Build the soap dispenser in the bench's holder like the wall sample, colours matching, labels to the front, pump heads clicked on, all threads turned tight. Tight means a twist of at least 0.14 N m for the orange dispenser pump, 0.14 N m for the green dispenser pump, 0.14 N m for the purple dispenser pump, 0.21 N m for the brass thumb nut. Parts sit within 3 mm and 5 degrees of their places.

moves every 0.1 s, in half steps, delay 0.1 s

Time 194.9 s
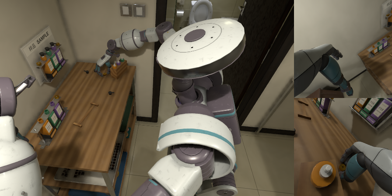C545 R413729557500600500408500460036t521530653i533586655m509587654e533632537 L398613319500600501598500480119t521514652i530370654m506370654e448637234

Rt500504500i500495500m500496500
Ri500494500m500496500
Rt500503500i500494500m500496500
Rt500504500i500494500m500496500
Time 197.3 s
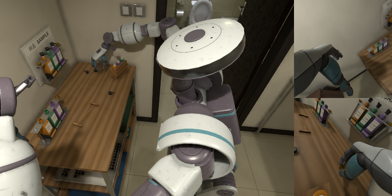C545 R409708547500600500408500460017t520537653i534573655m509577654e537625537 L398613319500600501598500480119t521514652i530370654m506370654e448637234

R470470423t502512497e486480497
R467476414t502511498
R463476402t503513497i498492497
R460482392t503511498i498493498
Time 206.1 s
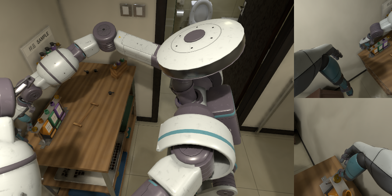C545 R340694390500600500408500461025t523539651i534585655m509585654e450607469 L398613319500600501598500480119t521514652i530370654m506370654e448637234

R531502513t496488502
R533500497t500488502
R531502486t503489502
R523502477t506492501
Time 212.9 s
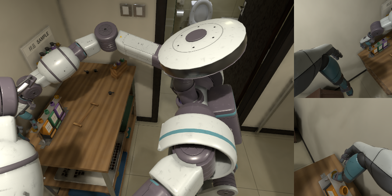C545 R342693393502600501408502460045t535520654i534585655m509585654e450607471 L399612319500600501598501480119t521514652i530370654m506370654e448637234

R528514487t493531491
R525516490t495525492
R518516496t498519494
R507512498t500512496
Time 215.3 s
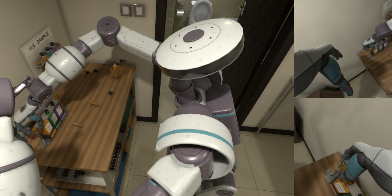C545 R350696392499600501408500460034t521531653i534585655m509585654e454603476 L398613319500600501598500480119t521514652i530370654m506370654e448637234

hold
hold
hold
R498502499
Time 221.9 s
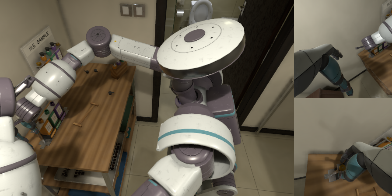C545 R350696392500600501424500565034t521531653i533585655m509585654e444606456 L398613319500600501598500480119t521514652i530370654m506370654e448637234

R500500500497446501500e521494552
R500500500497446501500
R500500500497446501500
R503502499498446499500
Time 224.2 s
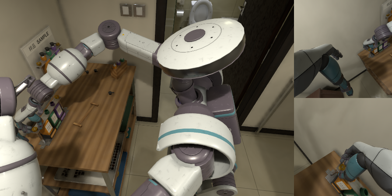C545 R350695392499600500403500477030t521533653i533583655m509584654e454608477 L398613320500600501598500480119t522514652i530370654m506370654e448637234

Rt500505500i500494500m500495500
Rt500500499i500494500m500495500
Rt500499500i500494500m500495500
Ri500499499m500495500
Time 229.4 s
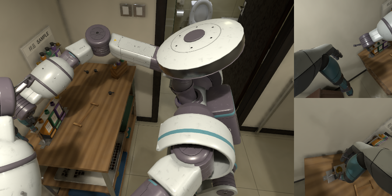C545 R351688393500600500437500577043t521526653i534590655m509590654e444603453 L398613319500600501598500480119t521514652i530370654m506370654e448637234

R531468560500490500500e534468570
R543484580500486500500e546478595
R548490590498482499500e552482602
R555498601499482497500e564484610
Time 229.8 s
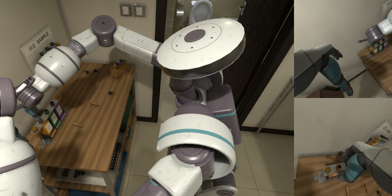C545 R357682404500600501431499572044t521526653i534590655m509590654e451596467 L398613319500600501598500480119t521514652i530370654m506370654e448637234

R558502604499482497500e571492611
R559502607501480498500e579496611
R557500606500480500500e586494608
R557500606498480499500e592498604
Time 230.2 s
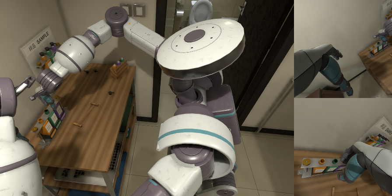C545 R368682425500600501422499563044t521526653i534590655m509590654e465594489 L398613320500600501598500480119t521514652i530370654m506370654e448638234

R559504607499482497500e594508598
R559500608501482498500e600512594
R557502606500480500500e605512587
R557504606498480499500e610516583
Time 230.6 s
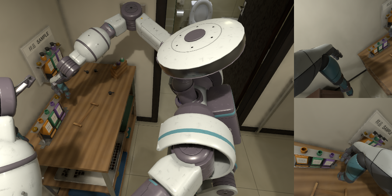C545 R379682446500600501414499552044t521526653i534590655m509590654e483595509 L398613320500600501598500480119t521514652i530370654m506370654e448637234

R557500606498480499500e613518575
R559502607499482497500e615526569
R559502607500482500500e614532561
R557502606500480500500e620534556
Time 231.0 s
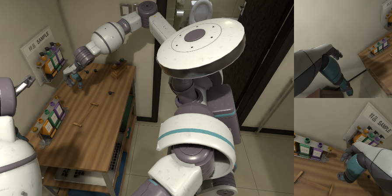C545 R391682468500600500408500539044t521526653i534590655m509590654e506599524 L398612320500600501598500480119t522514652i530370654m506370654e448637234

R557502606500480500500
R557502606498480499500e617554542
R559502607500482500500
R559502608500482500500
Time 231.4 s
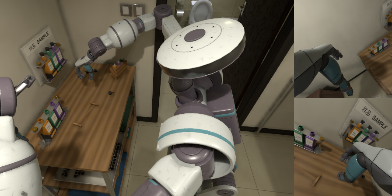C545 R403683489500600500403500526044t521526653i534590655m509590654e529607534 L398612320500600501598500480119t522514652i530370654m506370654e448637234

R557502606500480500500
R557502606499480497500
R557500606501480498500
R557502608500480500500
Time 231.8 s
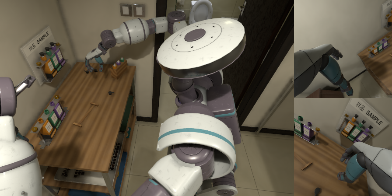C545 R416683513500600500401500511044t521526653i534590655m509590654e555618539 L398612320500600501598500480119t521514652i530370654m506370654e448637234

R557502606500480500500
R557502606500480500500
R555502605500482500500
R553508600500482500500
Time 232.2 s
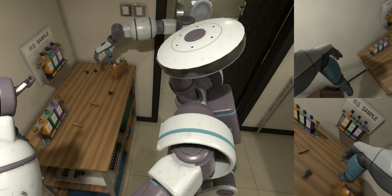C545 R427683534499600500400499497044t521526653i534590655m509590654e568624539 L398612320500600501598500480119t521514652i530370654m506370654e448637234

R547516587501484498500
R536528566501488498500
R525540547501492498500
R512544526
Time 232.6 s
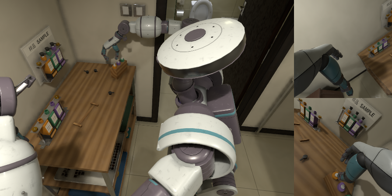C545 R435686549500600500401500488044t521526653i534590655m509590654e572626538 L398612320500600501598500480119t521514652i530370654m506370654e448637234

R505542510500498500500
R500528500
hold
hold
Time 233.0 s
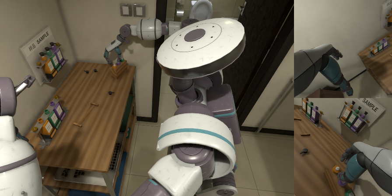C545 R437694553500600500401500486044t521526653i534590655m509590654e573627538 L398613320500600501598500480119t521514652i530370654m506370654e448637234

hold
hold
hold
R502524494
R505546487500498500500
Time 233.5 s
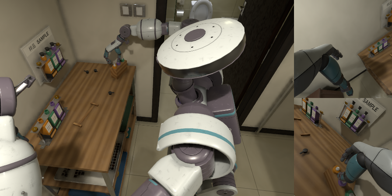C545 R437694552500600500401500486044t521526653i534590655m509590654e572627538 L398613320500600501598500480119t522514652i530370654m506370654e448637234

R504558489
R502548494
R500532500
hold
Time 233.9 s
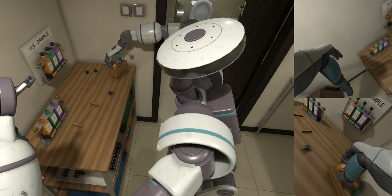C545 R438705551500600500401500485044t521526653i534590655m509590654e572627538 L398613320500600501598500480119t521514652i530370654m506370654e448637234

hold
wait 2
R500500500t500504500i500497500m500497500
R498500499t500506500i500496500m500495500
Ri500496500
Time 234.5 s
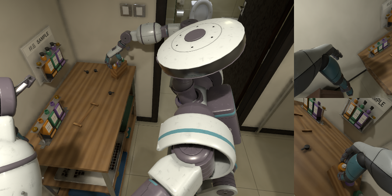C545 R438705551500600500401500485041t521527653i534589654m509589654e572627538 L398613320500600501598500480119t521514652i530370654m506370654e448637234

Rt500504500i500496500m500495500
R499500502t500504500i500496500m500495500
Ri500496500m500495500
Rt500504500i500496500m500495500
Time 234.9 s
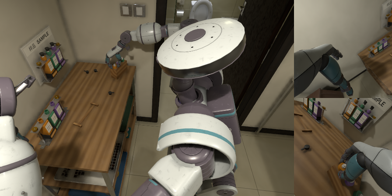C545 R437705551500600500401500485029t521533653i533583654m509582654e571627538 L398613320500600501598500480119t521514652i530370654m506370654e448637234

Rt500499500i500496500m499500500
Ri500495500m500501500
R500496500t500505499i500499500m500497499
R500478500t501512497i499498499m500494498
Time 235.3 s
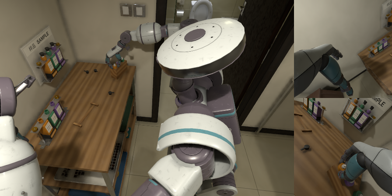C545 R437705551500600500401500485029t521531653i534580655m509582655e571627538 L398613320500600501598500480119t521514652i530370654m506370654e448637234

R500452500
R500424500t501509499i499497499m500496499
R500410500t500509498i500495498m500495498
R498414499t500511498i500494498m500494498
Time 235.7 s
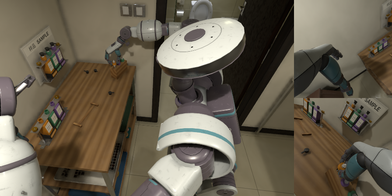C545 R437694551500600500401500485026t522534653i533581655m509580654e573627538 L398612320500600501598500480119t521514652i530370654m506370654e448637234

R498432499t501513497m499493498
R500464500t501514497i499494499
R500488500t501514496m499493497
Ri499493498
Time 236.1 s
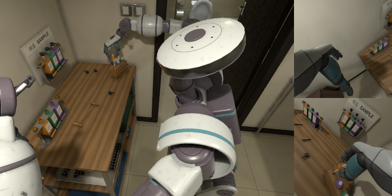C545 R437683551500600500401500485025t522535653i534581654m509580655e574626538 L398613319500600501598500480119t521514652i530370654m506370654e448637234

Rt501514496m500492497
hold
R498488499t501515496i499493498
R497468497
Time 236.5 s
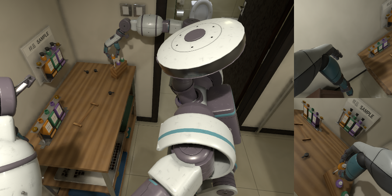C545 R437682551500600500401500485024t522535653i534580654m509580654e574626538 L398613320500600501598500480119t521514652i530370654m506370654e448637234

R493452489t501516496
R487450476
R476454461500498500500
R467462445500496500500
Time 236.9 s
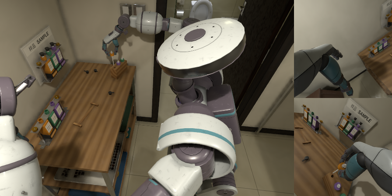C545 R436674547499600500401500485024t522535653i534580654m509580654e573626538 L398612320500600501598500480119t521514652i530370654m506370654e448637234

R458472429500496500500
R452482416500496500500
R444486407500496500500e448474502 Le500500500
R440486402500494500500
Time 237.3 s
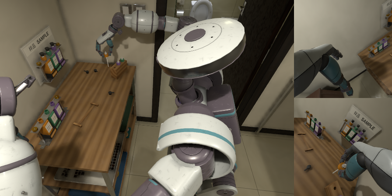C545 R427669533500600500402500482024t522535653i534580654m509580654e566623539 L398613320500600501598500480119t521514652i530370654m506370654e448637234

R436484394499494502500
R436490390498494499500
R436492394498494499500
R436488394497494501500e421468490
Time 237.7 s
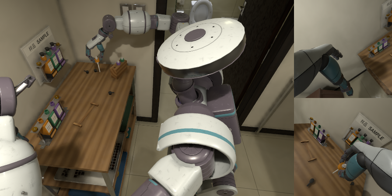C545 R415666512500600500402500478024t522535653i534580654m509580654e553618539 L398613319500600501598500480119t522514652i530370654m506370654e448637234

R438488395499494502500e421466488
R438486395499494502500e416468485
R439488393499494502500e411472481
R438488395499494502500e413472477
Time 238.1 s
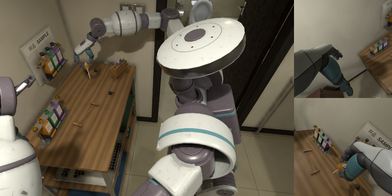C545 R402664491500600499403500474024t522535653i534580654m509580654e537611537 L398612320500600501598500480119t521514652i530370654m506370654e448637234

R438490395e410470472
R438492395500494500500e408470467
R436486394499494502500t500515496e407472462
R436488394497494501500e409474458
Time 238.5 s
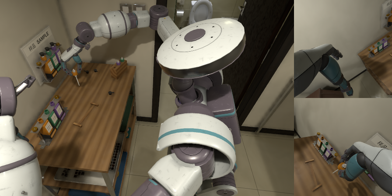C545 R390661470500600500404500471024t522535653i534580654m509580654e519605531 L398613320500600501598500480119t522514652i530370654m506370654e448637234

R438488397497496501500e410478455
R438490395499494502500e408476448
R438488395499494502500e412478445
R436488394499494502500e412478438
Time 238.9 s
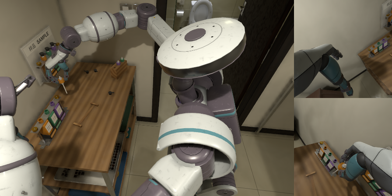C545 R377659448500600499406499467024t522535653i534580654m509580654e500600522 L398613320500600501598500480119t522514652i530370654m506370654e448637234

R436486396499496502500
R438490395499494502500
R439486397499494502500e423490432
R444492403e426490428
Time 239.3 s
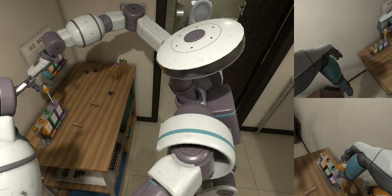C545 R364656427499600498407499463024t521535653i534580654m509580654e482597509 L398612319500600501598500480119t522514652i530370654m506370654e448637235

R448496413499496502500e435490432
R456508427499496502500
R467518445499496502500
R477534464
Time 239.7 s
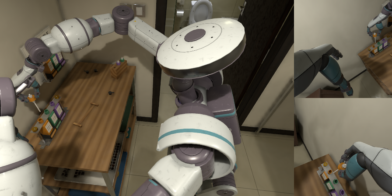C545 R354657410500600498408499461024t521535653i534580654m509580654e469595495 L398613319500600501598500480119t521514652i530370654m506370654e448637234

R488542481
R496542492
R500532500e497508501
hold
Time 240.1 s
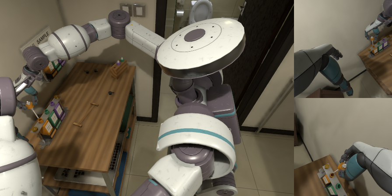C545 R352665407499600498408499460024t521535653i534580654m509580654e465599491 L398613320500600501598500480119t521514652i530370654m506370654e448637234

R500502500
hold
hold
R501510503504500501500
R502522505506500502500
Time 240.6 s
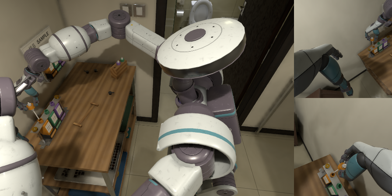C545 R352666407499600498408498460024t521535653i534580654m509580654e465600491 L398612319500600501598500480119t521514652i530370654m506370654e448637234

R502542505
R501556503502500501500
R502568501e492528499
R500570500e492524497
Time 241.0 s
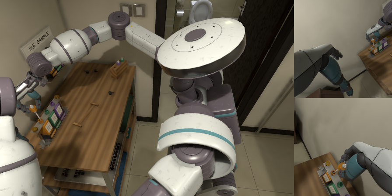C545 R353673408498600501408498460024t521535653i534580654m509580654e464602491 L398612319500600501598500480119t521514652i530370654m506370654e448637234

R500564500
R500552500
R503540499
R500526500
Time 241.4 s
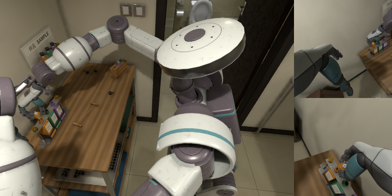C545 R352686408498600501408499460024t521535653i534580654m509580654e463608491 L398612320500600501598500480119t521514652i530370654m506370654e448637234

R500512500
hold
hold
hold
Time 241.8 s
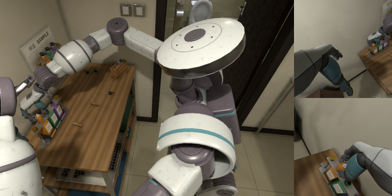C545 R353689408498600501408498460024t521535653i534580654m509580654e462610491 L398612320500600501598500480119t521514652i530370654m506370654e448637234

R498508499
R498518499501500503500
R498524499
R500520500e497502497
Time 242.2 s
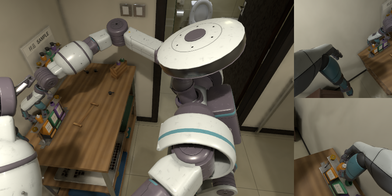C545 R352691407497600501408498460024t521535653i534580654m509580654e462610491 L398613320500600501598500480119t521514652i530370654m506370654e448637234

R500516500
hold
hold
hold
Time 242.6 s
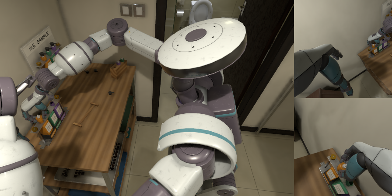C545 R352692407496600501408497460024t521535653i534580654m509580654e462610490 L399612319500600501598501480119t521514652i530370654m506370654e448637234

R500496500
R500482500
R498482499
R500488500
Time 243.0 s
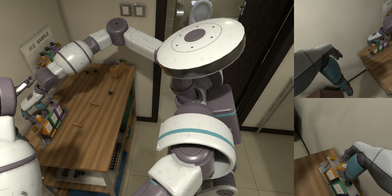C545 R352690407497600501408497460024t521535653i534580654m509580654e462610491 L398613320500600501598500480119t521514652i530370654m506370654e448637234

hold
hold
hold
R499508497
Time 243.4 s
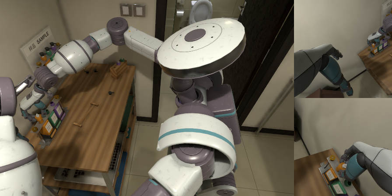C545 R352689407497600501408498460024t521535653i534580654m509580654e462609491 L398612320500600501598500480119t522514652i530370654m506370654e448637234

R498518495503500499500
R498524495
R499520497
R500514500
